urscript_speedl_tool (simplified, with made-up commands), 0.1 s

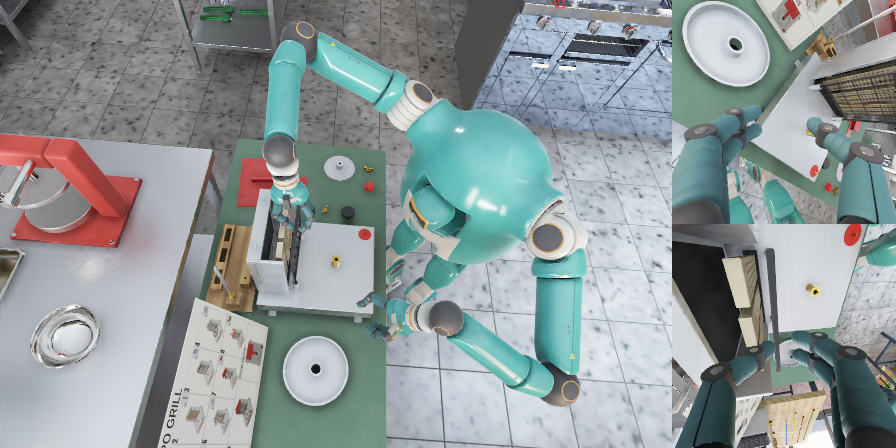R -57 865 469, 13 96 -23, 99 -14 -3, 17, tips 0 -18 145, 12 17 146, -12 17 146. L 133 952 253, -60 77 21, -46 -55 70, 50, tips 0 34 146, 12 -33 147, -12 -33 147. Base. Camera 1174, 5 88 48, 100 -5 0

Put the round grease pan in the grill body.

right: speedl(in_tool([0.000, 0.000, 0.000, 0.00, 0.00, 0.00]), a=5)
right: rq_move(219)
right: set_thumb([0.000, 0.000, 0.000])
right: set_index([0.000, 0.000, 0.000])
right: set_middle([0.000, 0.000, 0.000])
left: speedl(in_tool([0.000, 0.000, 0.000, 0.00, 0.00, 0.00]), a=5)
left: rq_move(154)
left: set_thumb([0.000, 0.000, 0.000])
left: set_index([0.000, 0.000, 0.000])
left: set_middle([0.000, 0.000, 0.000])
set_base([0.000, 0.000, 0.00])
